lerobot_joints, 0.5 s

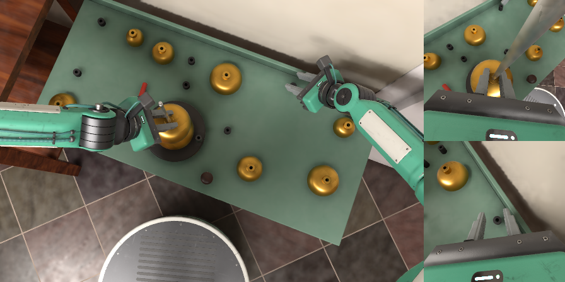R joints 73 47 -112 73 132 -21 -59, 699 -302 57, 40 50 -77, 78 -62 0, 36. L joints 87 33 -119 111 46 -27 40, 542 12 166, 29 -57 -76, -90 -45 -1, 20. Torso joints 692. Base. Camera 368 -99 1081, 14 1 -99, 9 -100 1
{"right_j1.pos": 72.8, "right_j2.pos": 47.0, "right_j3.pos": -112.2, "right_j4.pos": 72.5, "right_j5.pos": 131.9, "right_j6.pos": -21.2, "right_j7.pos": -59.5, "right_grip.pos": 32, "left_j1.pos": 86.9, "left_j2.pos": 32.8, "left_j3.pos": -119.3, "left_j4.pos": 110.8, "left_j5.pos": 46.4, "left_j6.pos": -26.7, "left_j7.pos": 40.4, "left_grip.pos": 18, "t1.pos": 692.4, "forward.pos": 0.0, "left.pos": 0.0, "turn_left.pos": 0.0}

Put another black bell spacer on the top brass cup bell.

{"right_j1.pos": 67.1, "right_j2.pos": 44.4, "right_j3.pos": -108.7, "right_j4.pos": 66.8, "right_j5.pos": 135.3, "right_j6.pos": -21.3, "right_j7.pos": -65.4, "right_grip.pos": 32, "left_j1.pos": 79.9, "left_j2.pos": 31.5, "left_j3.pos": -118.9, "left_j4.pos": 105.7, "left_j5.pos": 40.1, "left_j6.pos": -24.7, "left_j7.pos": 41.4, "left_grip.pos": 0, "t1.pos": 691.9, "forward.pos": 0.0, "left.pos": 0.0, "turn_left.pos": 0.0}
